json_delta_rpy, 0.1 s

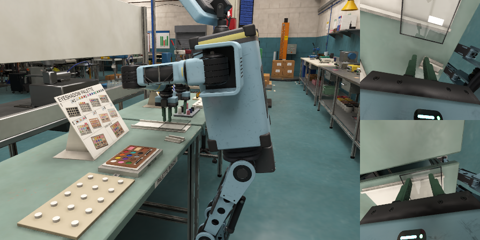R 324 -345 78, 0 4 -100, -100 -1 0, 44. L 321 -103 92, -1 -3 -100, -100 0 1, 18. Base. Camera -156 1218 467, 28 -92 -26, -96 -29 0

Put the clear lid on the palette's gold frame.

{"right": {"position": {"x": -1.4, "y": -4.6, "z": -7.0}, "rotation": {"roll": 0.3, "pitch": -0.1, "yaw": 0.0}}, "left": {"position": {"x": -0.4, "y": -7.6, "z": -9.0}}}
